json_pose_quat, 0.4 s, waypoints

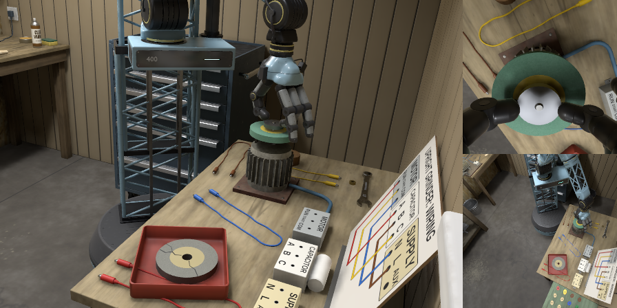R 634 206 193, 3 0 -100, 91 41 3, 43, tips 0 -35 159, 30 95 176, 0 31 161, -30 95 176. Base. Camera 1642 -234 575, -87 28 -40, 28 96 7
{"arm": {"position": [0.634, 0.206, 0.193], "rotation": [0.011, 0.545, 0.838, 0.008], "gripper": 0.043, "thumb": [0.000, -0.035, 0.159], "index": [0.030, 0.095, 0.176], "middle": [0.000, 0.031, 0.161], "ring": [-0.030, 0.095, 0.176]}, "base": [0.000, 0.000, 0.000]}

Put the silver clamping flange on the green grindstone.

{"arm": {"position": [0.634, 0.206, 0.185], "gripper": 0.028, "thumb": [0.000, -0.023, 0.153], "middle": [0.000, 0.011, 0.152]}}
